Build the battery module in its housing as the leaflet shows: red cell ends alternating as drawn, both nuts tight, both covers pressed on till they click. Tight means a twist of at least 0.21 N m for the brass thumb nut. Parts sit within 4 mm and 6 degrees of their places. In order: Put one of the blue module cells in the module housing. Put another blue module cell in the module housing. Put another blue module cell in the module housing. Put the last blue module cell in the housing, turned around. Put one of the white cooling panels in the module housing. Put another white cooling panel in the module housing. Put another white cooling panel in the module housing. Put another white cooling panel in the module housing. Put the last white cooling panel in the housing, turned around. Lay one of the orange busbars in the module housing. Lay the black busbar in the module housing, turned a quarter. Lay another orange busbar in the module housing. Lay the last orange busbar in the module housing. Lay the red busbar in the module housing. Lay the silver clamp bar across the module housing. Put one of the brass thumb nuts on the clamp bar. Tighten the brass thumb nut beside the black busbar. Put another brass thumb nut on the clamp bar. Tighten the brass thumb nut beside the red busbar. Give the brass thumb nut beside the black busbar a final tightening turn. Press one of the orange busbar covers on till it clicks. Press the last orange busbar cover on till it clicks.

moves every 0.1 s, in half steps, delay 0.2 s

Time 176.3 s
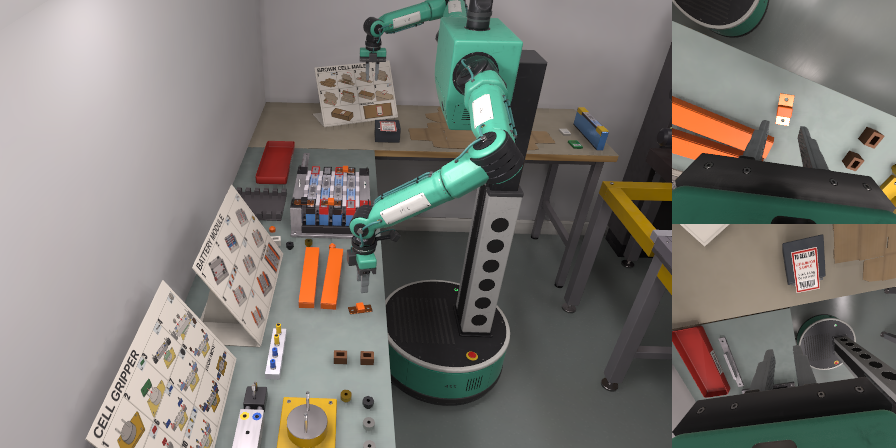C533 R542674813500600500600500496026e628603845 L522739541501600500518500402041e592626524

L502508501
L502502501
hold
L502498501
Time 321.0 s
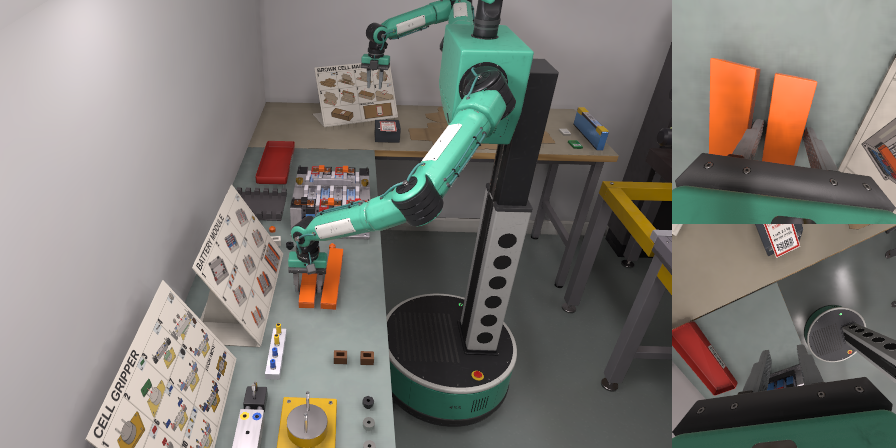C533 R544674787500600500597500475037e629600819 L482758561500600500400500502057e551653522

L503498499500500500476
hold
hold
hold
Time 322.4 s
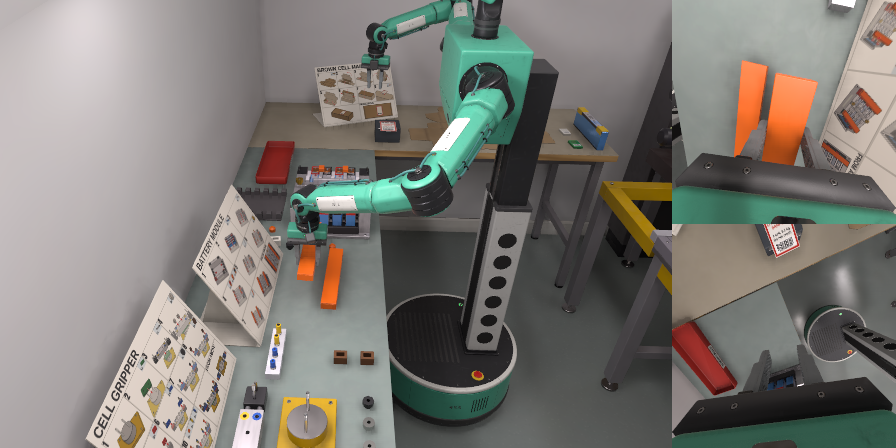C533 R544674787500600500597500475037e629600819 L483727564499600499400499508045e554640515

L503458613500556500500
L503480625500562500500
L505494626500564500500
L505492626502564501500e434510567
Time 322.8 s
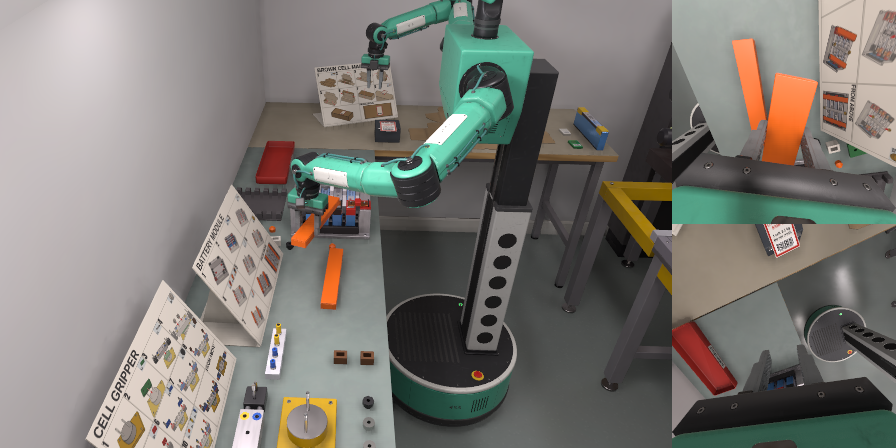C533 R544674788500600500597500475037e629600819 L482717586500600499411500546045e545640522

L505494626502566501500e433510575
L504494623503564499500e435510582
L504494628503564499500e437510589
L505496626502564501500e440506594
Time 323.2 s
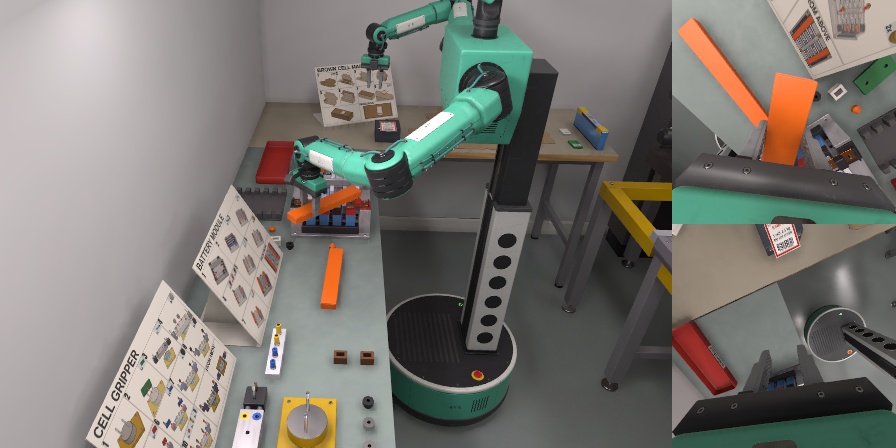C533 R544674788500600500597500475037e629599819 L482716613500600500443500582045e531642537

L505498624501564503500
L504500615502560501500
L505516594500550500500
L504530564500534500500
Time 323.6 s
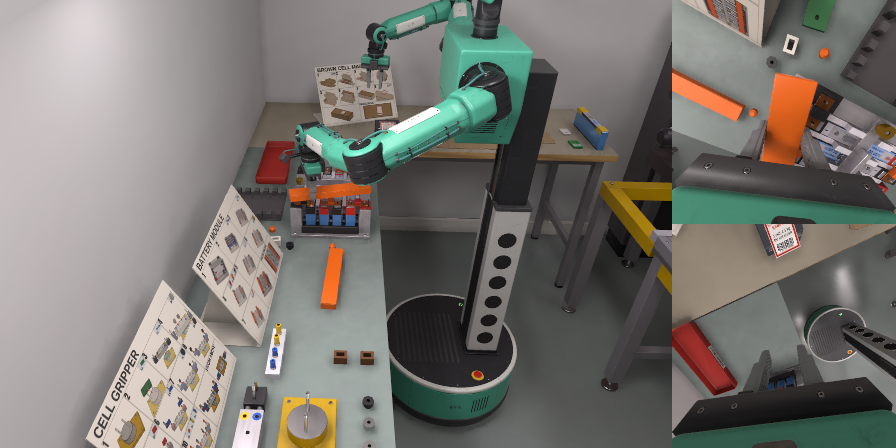C533 R544674788500600500597500475037e629600819 L482716640500600500486500599045e519643556

L504536533502516501500
L502530507
L501518496
L503504497500500500500
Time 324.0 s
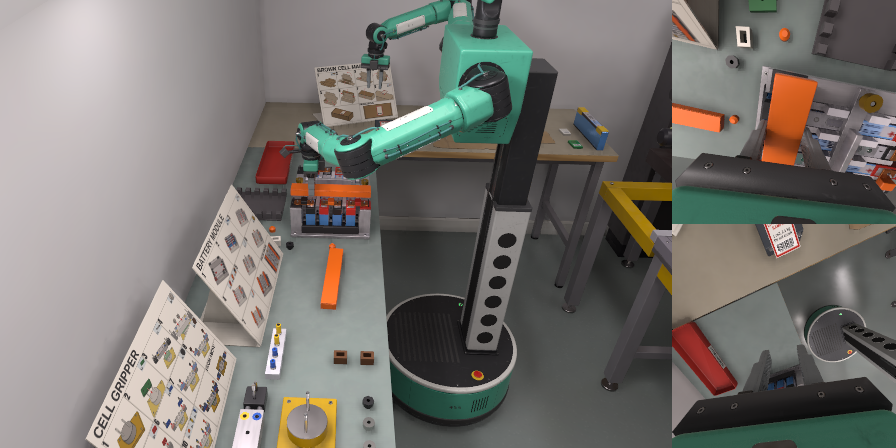C533 R544674788500600500597500475037e629600819 L482723649500600500502500600045e517647565

hold
hold
hold
L501498496
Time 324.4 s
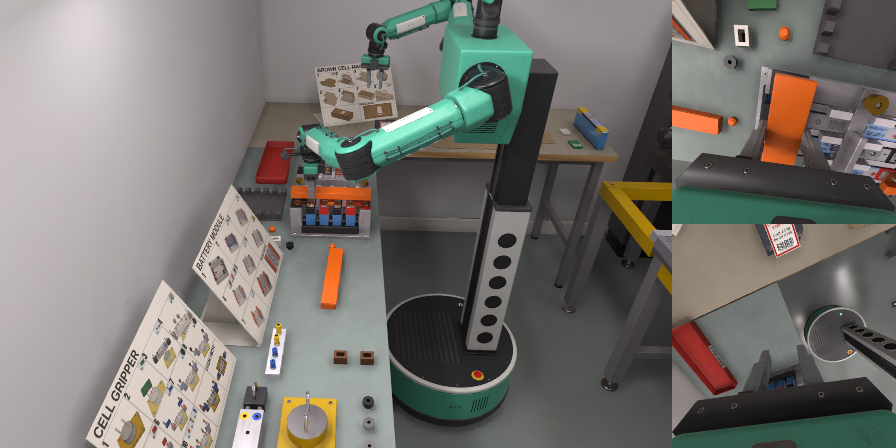C533 R544674788500600500597500475037e629599819 L482724649500600500502500600045e517648565

hold
hold
hold
L501498496
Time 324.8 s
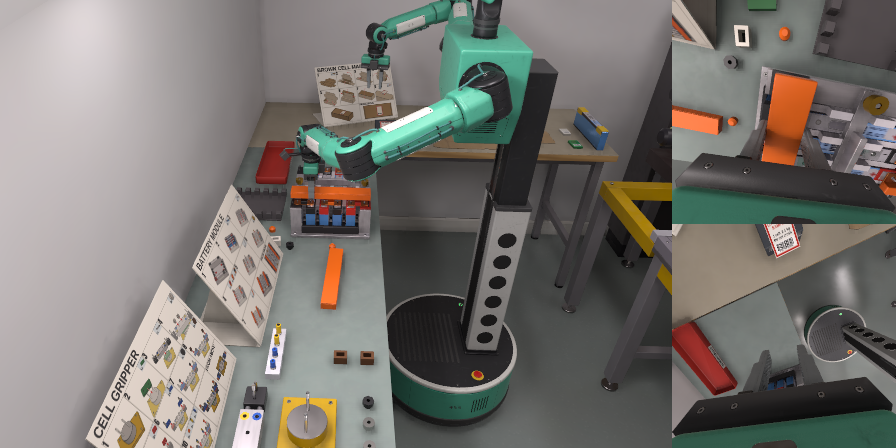C533 R544674788500600500597500475037e629600819 L482724649500600500502500600045e517648565

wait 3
L503500499
L503504497
L503508497501500498500
L502510494
L501510496
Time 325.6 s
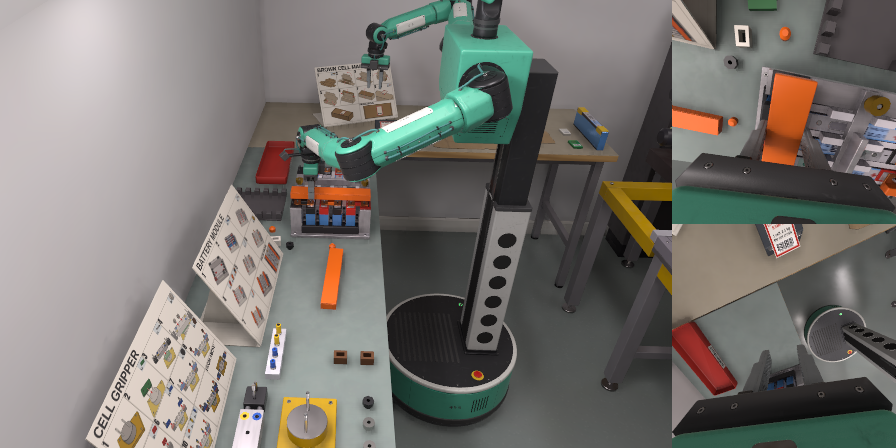C533 R544674788500600500597500475037e629600819 L482725649500600500502500600045e517648565

L503508497
L503508499
L503508499
L503510499
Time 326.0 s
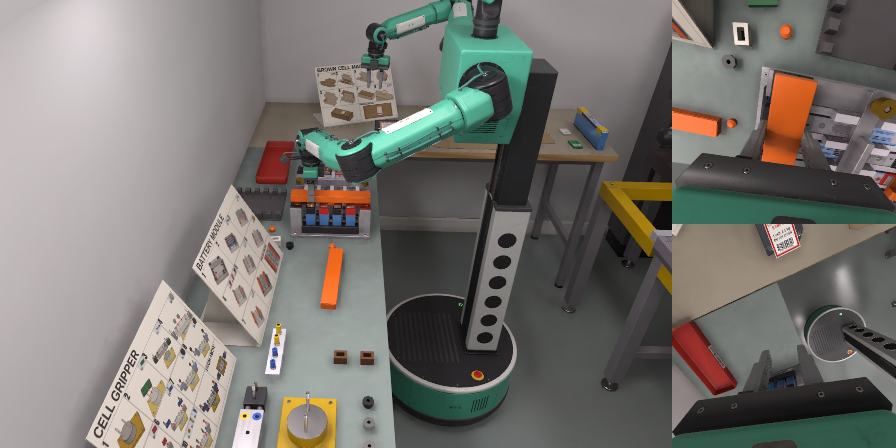C533 R544674788500600500597500475037e629600819 L482727648501600500502500600045e518650565

L501510496
L501510496
L503508499
L503508499
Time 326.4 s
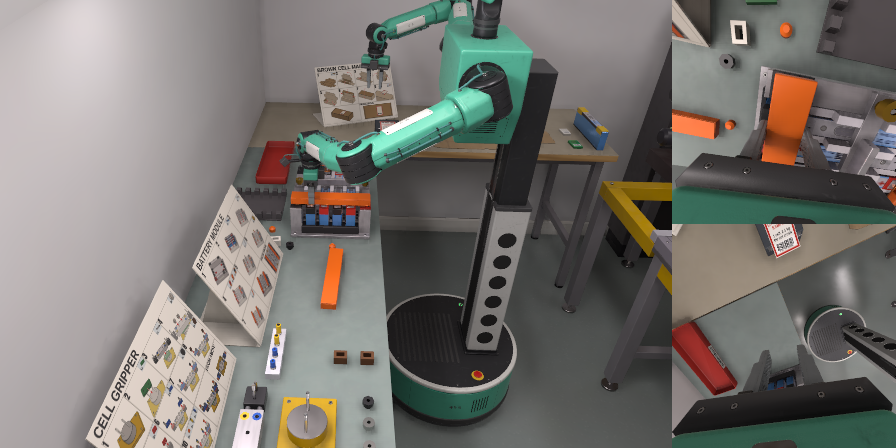C533 R544674788500600500597500475037e629600819 L482730649501600500502500600045e518651566

L503510499
L503508497
L501498498
hold
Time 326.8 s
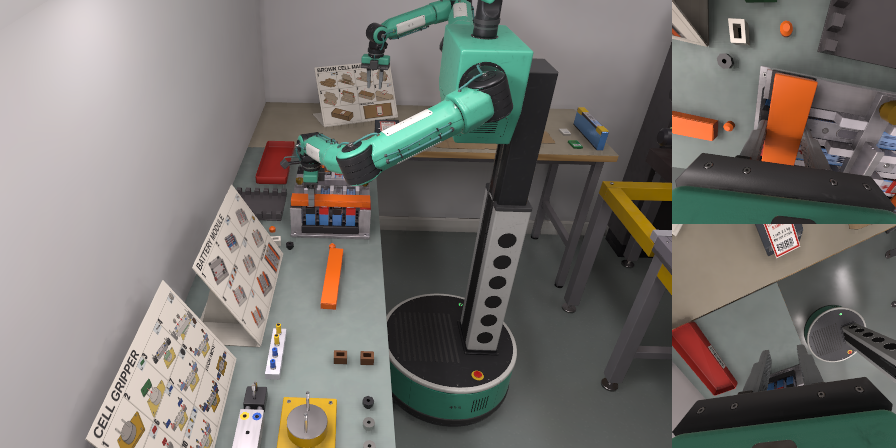C533 R544674788500600500597500475037e629599819 L482731649501600500502500600045e518651567

hold
hold
hold
hold
L501496498
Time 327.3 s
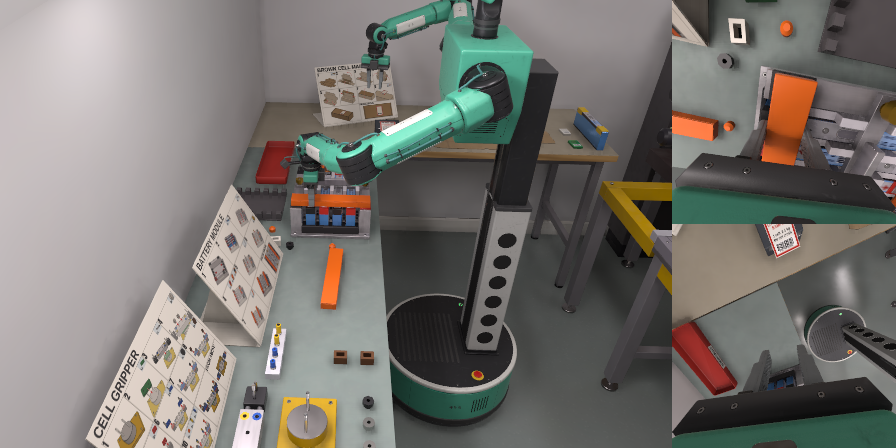C533 R544674788500600500597500475037e629600819 L482731649501600500502500600045e518651567

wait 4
L501496498500500500514
L501496498500500500512
hold
hold
L503498497
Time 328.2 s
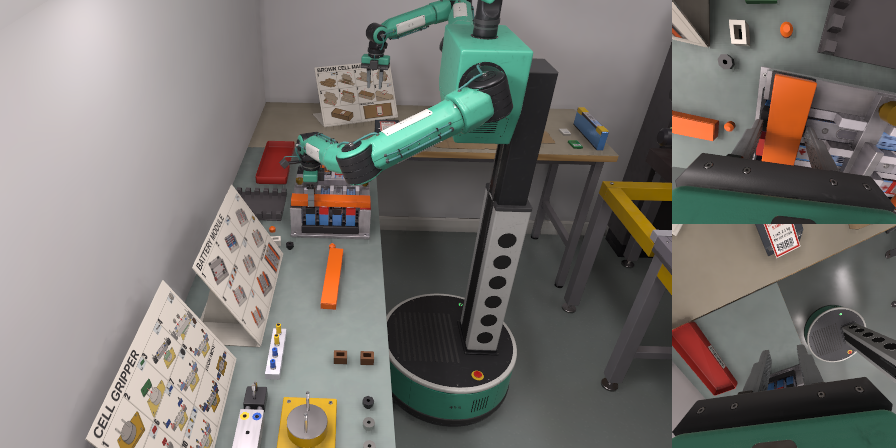C533 R544674788500600500597500475037e629600819 L482731649501600500502500600057e518651567

hold
L503482497
L503454499
L505432478502492501500
L511426447500476500500
L519440411500458500500
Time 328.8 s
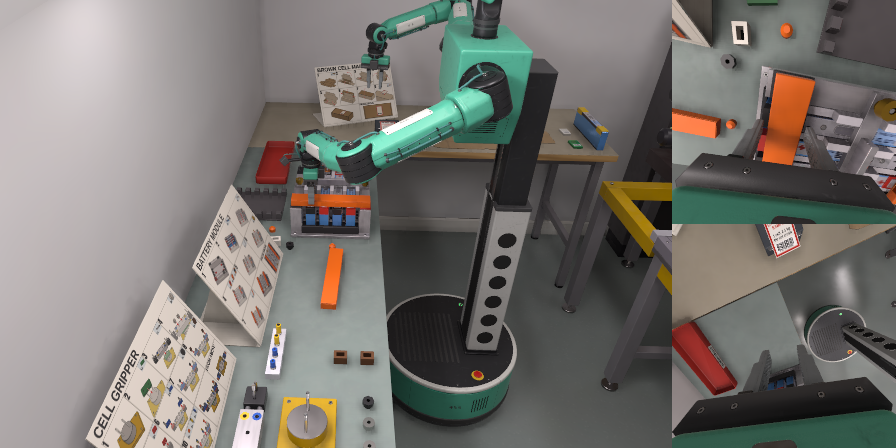C533 R544674788500600500597500475037e629600819 L482727649501600500502500600057e518649566

L522470387500446500500
L524494371500440500500e555488398
L526506372500440500500
L525512373500440500500
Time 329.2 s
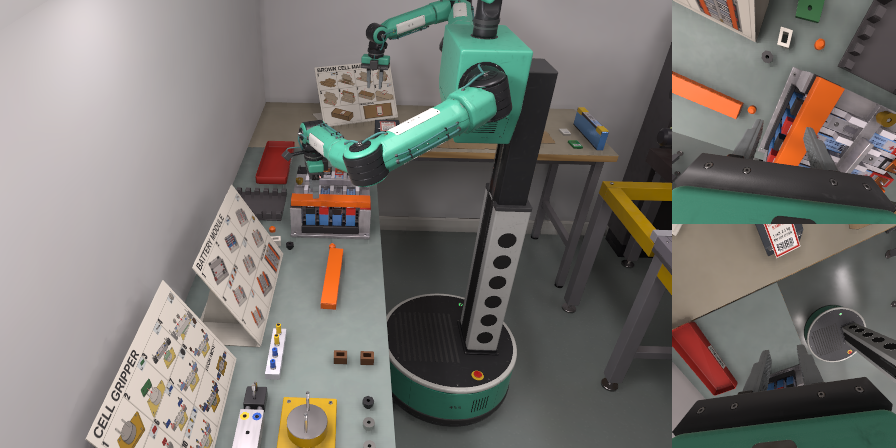C533 R544674788500600500597500475037e629599819 L485715633500600500475500597057e523644549

L524516375501438498500
L524516375499440497500
L525516373498440499500
L525520373500440500500e577480433
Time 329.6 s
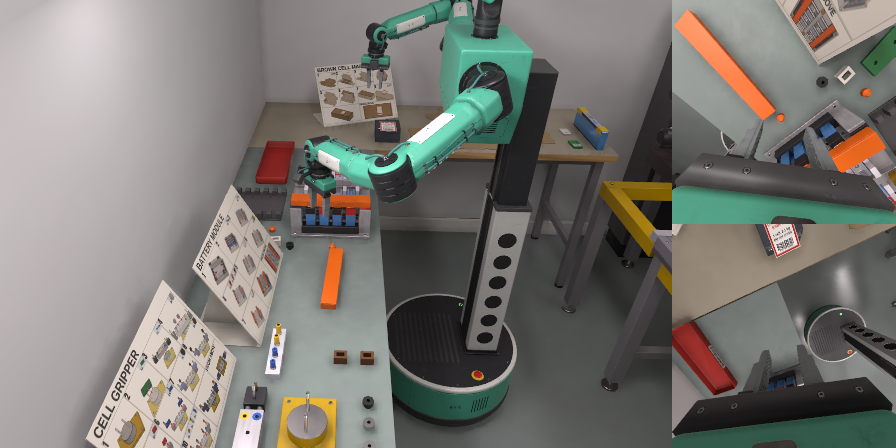C533 R544674788500600500597500475037e629599819 L491718603500600501431500573057e543642524

L524522375500440500500
L522530381500444500500
L521540393500448500500
L516548415500458500500
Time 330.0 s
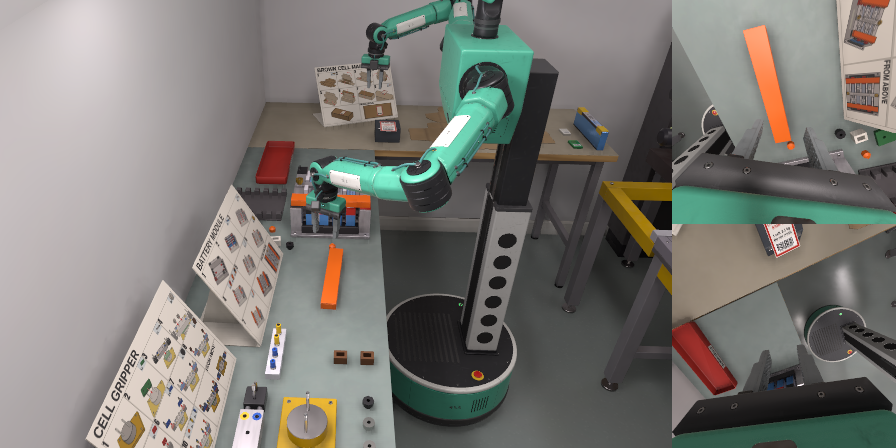C533 R544674787500600500597500475037e629599819 L497722576500600500407500536057e560638511

L511550442500472500500
L508544469500486500500
L504530487
L503516497497498501500
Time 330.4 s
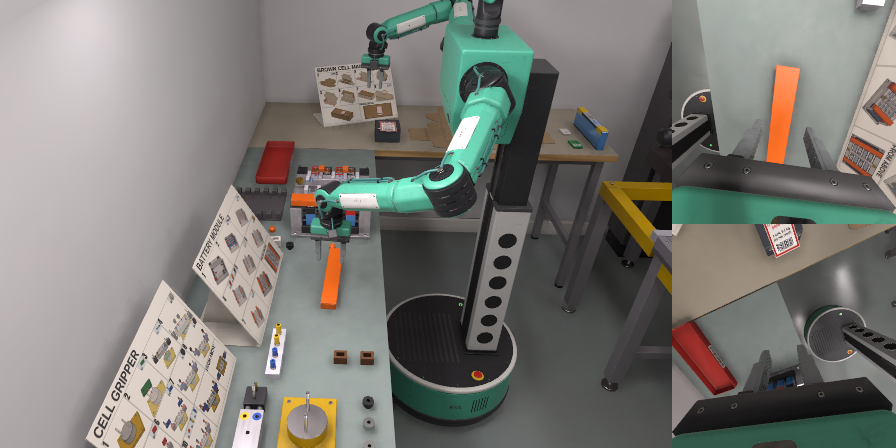C533 R544674787500600500597500475037e629599819 L499731561500600501401500511057e566639508

hold
L502500501500500500500
hold
hold
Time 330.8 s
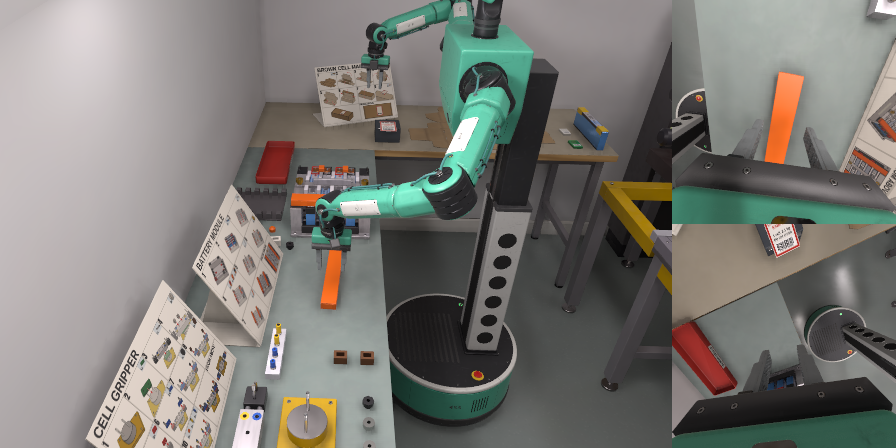C533 R544674787500600500597500475037e629599819 L500736559500600500400500508057e566640508

L502498501
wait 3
L501498503
hold
hold
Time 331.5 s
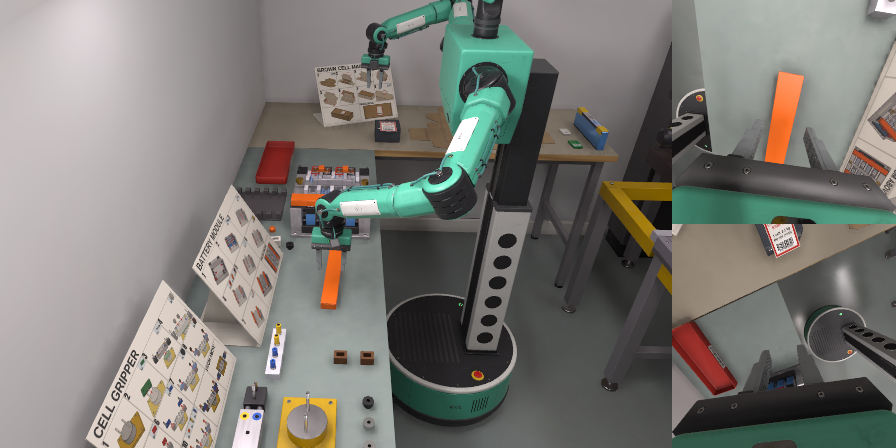C533 R544674787500600500597500475037e629599819 L500736560500600500400500508057e566640508

hold
L503528499
L503556499
L503572499e482528517
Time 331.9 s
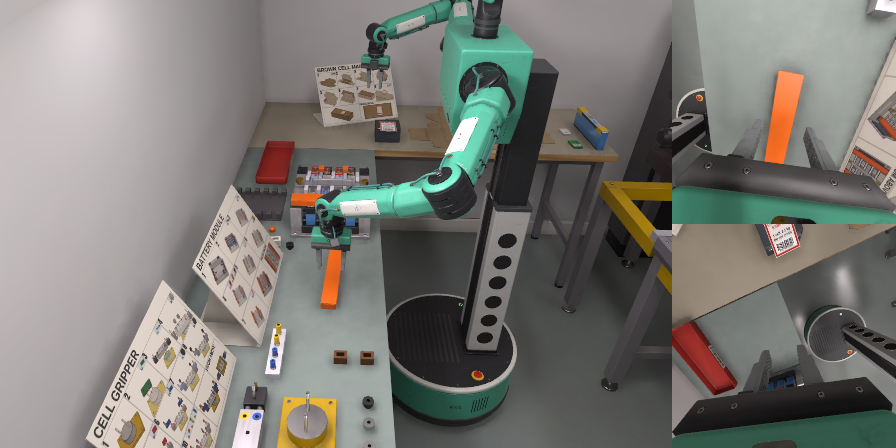C533 R544674787500600500597500475037e629599819 L500738560500600500400500508057e565641509

L500570500e479528520
L500558500
L502544501
L503532499
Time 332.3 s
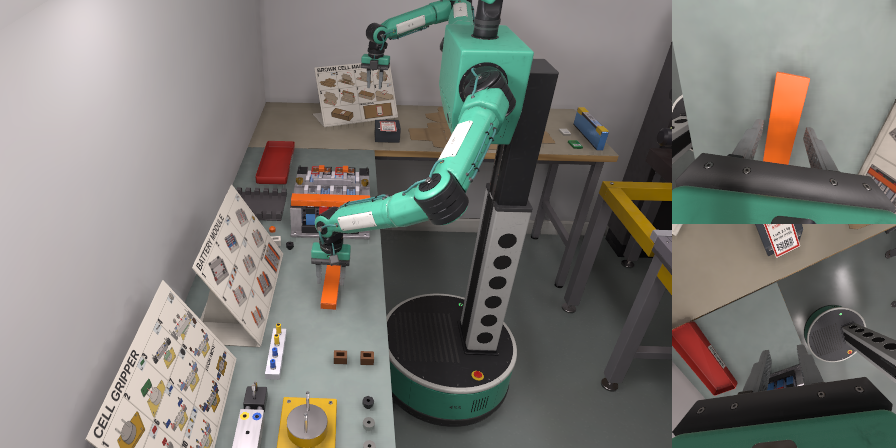C533 R543674787500600500597500475037e629600819 L500753560500600500400500509057e562647513

L503524499
L503512499
hold
hold
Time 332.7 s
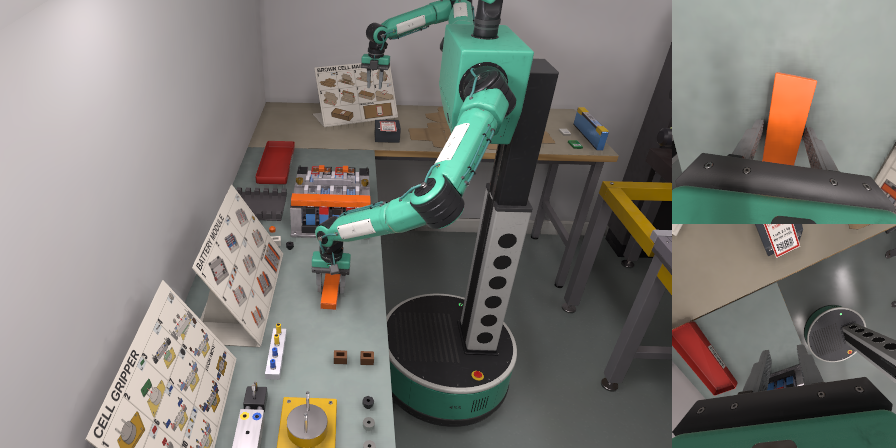C533 R544674787500600500597500475037e629600819 L500758560500600500400500509057e561650514

L502498501500500500476
hold
hold
hold
hold
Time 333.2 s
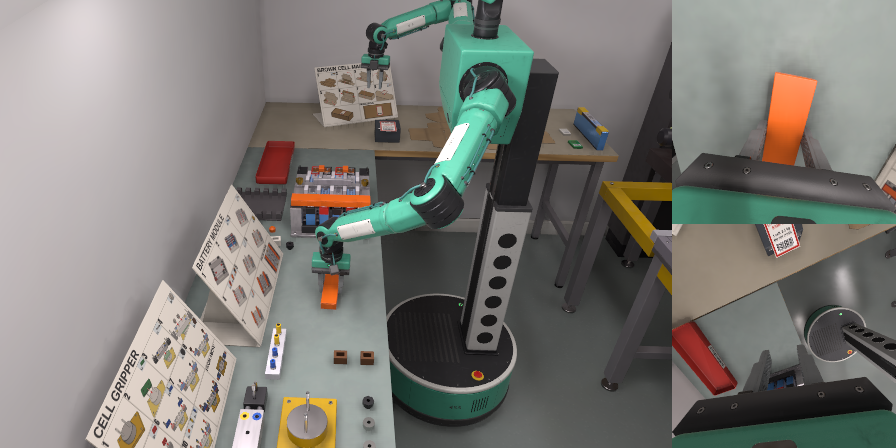C533 R544674787500600500597500475037e629600819 L500758560500600500400500509045e561650514

hold
L501472498
L501440498
L500408500
L503390503
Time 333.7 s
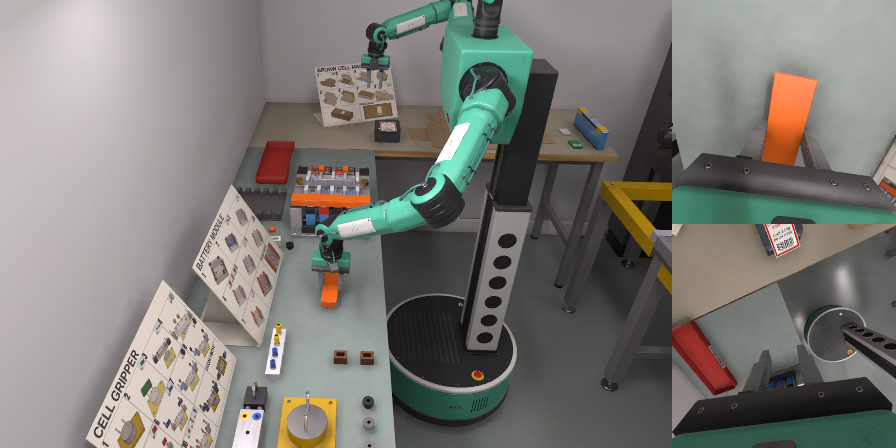C533 R543674787500600500597500475037e629600819 L499752560500600499400500508045e562647513

L501380511500504500500
L501382523500510500500
L497396547500518500500e485468499
L493410571501526498500
